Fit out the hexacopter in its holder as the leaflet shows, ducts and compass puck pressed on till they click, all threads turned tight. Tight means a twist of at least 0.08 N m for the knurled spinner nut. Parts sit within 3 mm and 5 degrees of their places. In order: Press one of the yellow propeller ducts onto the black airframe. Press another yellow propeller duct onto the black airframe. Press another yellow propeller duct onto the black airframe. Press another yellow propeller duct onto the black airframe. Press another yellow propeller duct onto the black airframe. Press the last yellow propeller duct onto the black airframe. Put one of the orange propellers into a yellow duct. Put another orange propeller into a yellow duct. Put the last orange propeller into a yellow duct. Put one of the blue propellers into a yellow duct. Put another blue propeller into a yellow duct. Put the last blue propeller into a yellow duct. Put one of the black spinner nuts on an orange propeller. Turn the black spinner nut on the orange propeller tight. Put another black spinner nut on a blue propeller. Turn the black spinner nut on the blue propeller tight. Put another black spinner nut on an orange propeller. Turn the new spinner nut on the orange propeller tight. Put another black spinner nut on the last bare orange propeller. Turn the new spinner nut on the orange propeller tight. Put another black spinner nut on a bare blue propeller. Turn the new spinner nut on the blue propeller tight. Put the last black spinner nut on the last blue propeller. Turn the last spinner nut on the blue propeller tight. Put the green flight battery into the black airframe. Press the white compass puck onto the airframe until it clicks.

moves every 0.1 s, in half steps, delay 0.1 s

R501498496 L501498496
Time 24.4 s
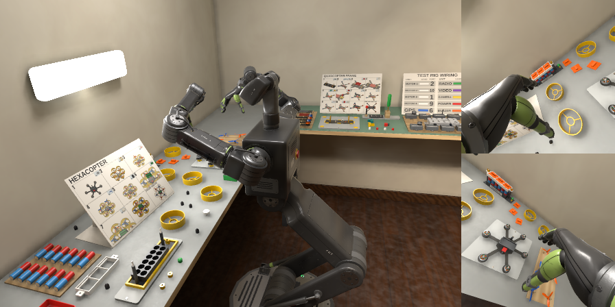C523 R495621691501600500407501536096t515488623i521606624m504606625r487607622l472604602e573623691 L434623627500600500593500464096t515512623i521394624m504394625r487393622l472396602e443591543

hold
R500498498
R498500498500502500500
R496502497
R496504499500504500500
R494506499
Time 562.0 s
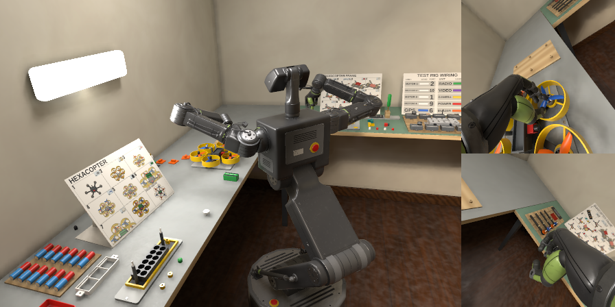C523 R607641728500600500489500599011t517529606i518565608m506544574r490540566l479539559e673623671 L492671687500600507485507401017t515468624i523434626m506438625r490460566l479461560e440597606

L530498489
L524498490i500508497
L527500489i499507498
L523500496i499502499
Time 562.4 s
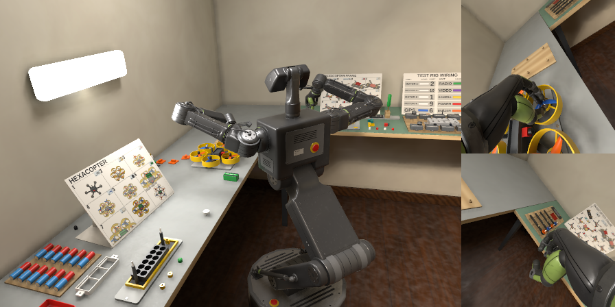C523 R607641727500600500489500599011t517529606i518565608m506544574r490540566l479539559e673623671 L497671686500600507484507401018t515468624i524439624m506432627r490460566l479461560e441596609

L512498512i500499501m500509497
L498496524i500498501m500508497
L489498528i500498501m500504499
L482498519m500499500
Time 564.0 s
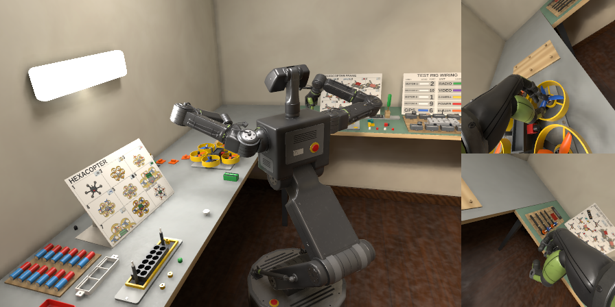C523 R607641728500600500489500599011t517529606i518565608m506544574r490540566l479539559e673623671 L492672687500600507485507401017t515468624i523433626m506438625r490460566l479461560e440597606

L528498491i500508498
L524500492i500509498
L527500489i499507498
L519498495i500502499
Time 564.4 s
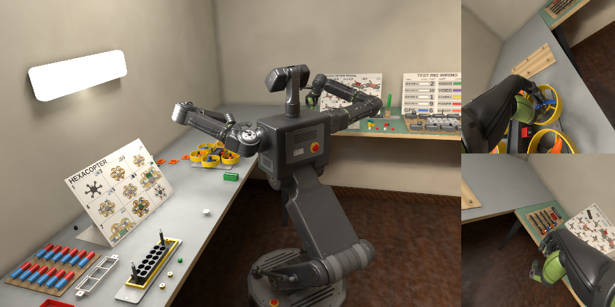C523 R607641727500600500489500599011t517529606i518565608m506544574r490540566l479539559e673623671 L497671686500600507484507401018t515468624i524440625m506432627r490460566l479461560e441597609

L504498509i500498500m500508497
L487498514i500497501m500508497
L476498510m500506497
L479498502
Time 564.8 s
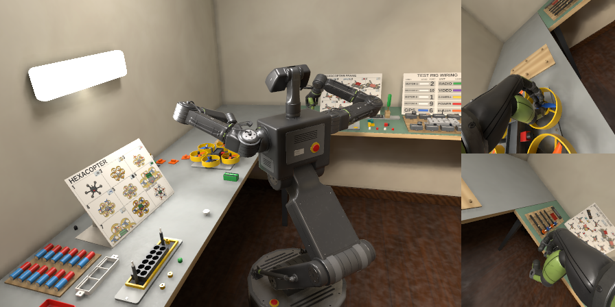C523 R608641727500600500489500599011t517529606i518565608m506544574r490540566l479539559e673623671 L497671688500600506484506402015t515469624i524438625m507439625r490460566l479461560e441597610

L490498498m500503499
Lm500498501
Lm500497502
hold
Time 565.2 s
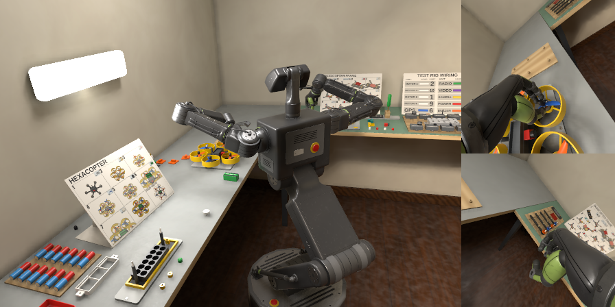C523 R608641727500600500489500599011t517529606i518565608m506544574r490540566l479539559e673623671 L495671688501600506484506401015t515469624i524438625m507440624r490460566l479461560e441597609

L500500498500474500500e498514512
L500500498500436500500m500499500
L500500498500408500500
L502498498502394500500
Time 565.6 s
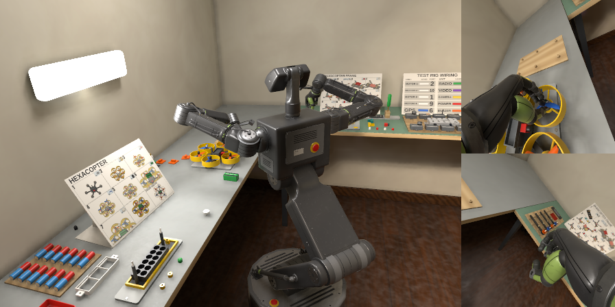C523 R607641727500600500489500599011t517529606i518565608m506544574r490540566l479539559e673622671 L495672688499600506516506401016t515469624i524438625m507438625r490460566l479461560e442599613

L504498501502388500500
L504500501500384502500e592488595
L502502500500384502500e596492585
L502498500500384502500
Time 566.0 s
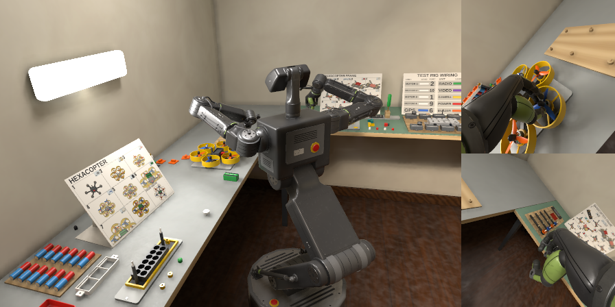C523 R608641727500600500490500599011t517529606i518565608m506544574r490540566l479539559e673622671 L496672689495600503590506457016t514469624i524438625m507437625r490460566l479461560e462597637

L502498498500398500500t501500500
L500500498500442500500
hold
L499498496500498500500
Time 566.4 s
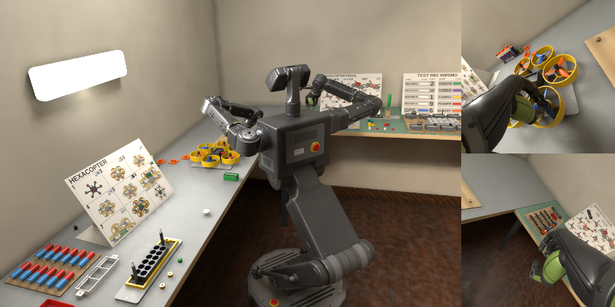C523 R608641728500600500489500599011t517529606i518565608m506544574r490540566l479539559e673622671 L497672689494600500600506503016t514469624i524438625m507437625r490460566l479461560e470600643

Li500499500
hold
hold
L498500500500502500500t500498500i500502500m500502500
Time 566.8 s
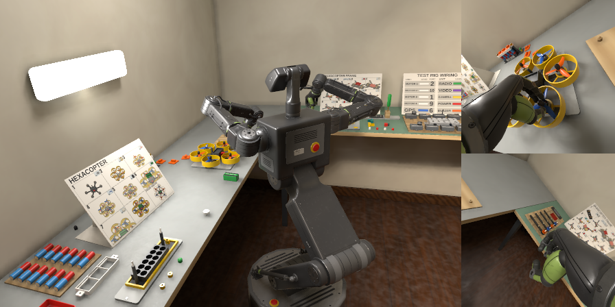C523 R608641727500600500489500599011t517529606i518565608m506544574r490540566l479539559e673622671 L497672688494600500600506503016t515469624i524437625m507437625r490460566l479461560e470600644

L498500500498504500500t500496500i500504500m500505500
L498498498498504500500t500496500i500505500
L498500498500512500500t501495500i500505500m500505500
L496500497500548498500t501495500i500505500m500505500
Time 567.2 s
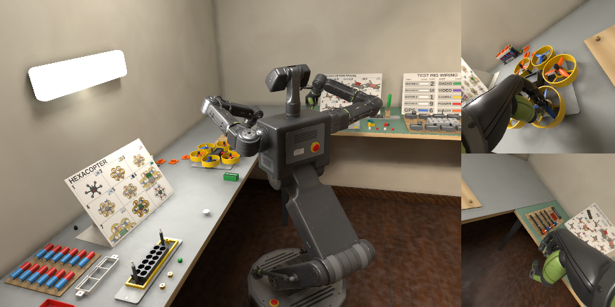C523 R608641727500600500489500599011t517529606i518565608m506544574r490540566l479539559e673622671 L497672689494600500600506500009t514466624i524441625m507442625r490460566l479461560e470600644

L497500495500586498500t501500500i500505500m499500500
L497500495500608498500i500506500m500499500
L497502495500614498500t499495498i499502499m500502499e428486428
L499502496500618500500t499488497i499503498m500506498r500500499l500500498
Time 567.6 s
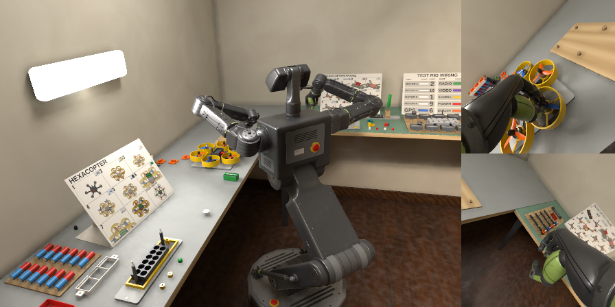C523 R608641727500600500489500599011t517529606i518565608m506544574r490540566l479539559e673622671 L496672689496600503579505439008t516467625i525445626m506443626r490460566l479461560e460597635

L499498494500616500500t500483495i498506497m499508497r500500497
L497496493500608498500t501483495i498507497l501500497
L497498495500602498500t500486495i498509497m500507497r500500497e453506424
L496498497502574498500t498487496i498511496r500500497l501499498e479490451
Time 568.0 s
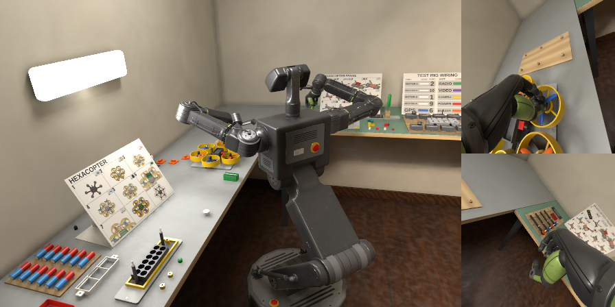C523 R607641727500600500489500599011t517529606i518565608m506544574r490540566l479539559e673622671 L496672688499600505507505400003t519462624i524443626m505446625r490460563l479460557e444598616

L498496498502532498500t495488496r500500497l500500498
hold
Lt492490496i497509496m500505497r500500497l500500498
hold
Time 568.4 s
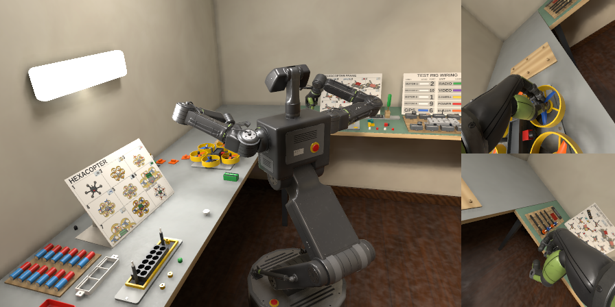C523 R608641727500600500489500599011t517529606i518565608m506544574r490540566l479539559e673622671 L496672688501600505484505401001t521462624i525444626m506446625r490460559l479460554e441597610

L498498498502498500500t496495498i498504499m500502499r500500499
L496496497502494500500t501500500i501500500m500500501r500500502l500500501
L496498497500470500500t500502500i501498500m500497500r500500502e500516512
L498496498500432500500t500504500i500497500m500496500
